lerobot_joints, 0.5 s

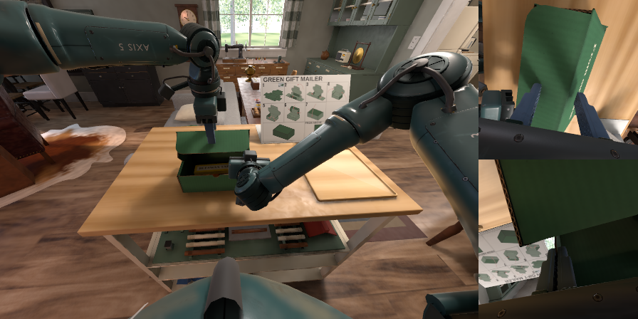R joints 109 13 -128 119 -158 89 132, 521 -59 959, 95 -5 -30, 7 100 4, 2. L joints 121 16 -109 81 -68 81 -30, 519 46 1050, 18 0 -98, 98 0 18, 48. Torso joints 345. Base. Camera 114 -6 1283, 77 -5 -64, -6 -100 0
{"right_j1.pos": 108.8, "right_j2.pos": 13.3, "right_j3.pos": -128.3, "right_j4.pos": 119.4, "right_j5.pos": -157.6, "right_j6.pos": 88.8, "right_j7.pos": 132.2, "right_grip.pos": 2, "left_j1.pos": 120.6, "left_j2.pos": 15.7, "left_j3.pos": -109.3, "left_j4.pos": 81.2, "left_j5.pos": -68.2, "left_j6.pos": 80.5, "left_j7.pos": -29.9, "left_grip.pos": 44, "t1.pos": 344.5, "forward.pos": 0.0, "left.pos": 0.0, "turn_left.pos": 0.0}

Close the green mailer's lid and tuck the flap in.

{"right_j1.pos": 108.9, "right_j2.pos": 13.4, "right_j3.pos": -127.9, "right_j4.pos": 119.4, "right_j5.pos": -157.1, "right_j6.pos": 88.6, "right_j7.pos": 131.9, "right_grip.pos": 0, "left_j1.pos": 118.6, "left_j2.pos": 15.5, "left_j3.pos": -111.4, "left_j4.pos": 82.4, "left_j5.pos": -73.4, "left_j6.pos": 75.3, "left_j7.pos": -28.1, "left_grip.pos": 41, "t1.pos": 344.4, "forward.pos": 0.0, "left.pos": 0.0, "turn_left.pos": 0.0}
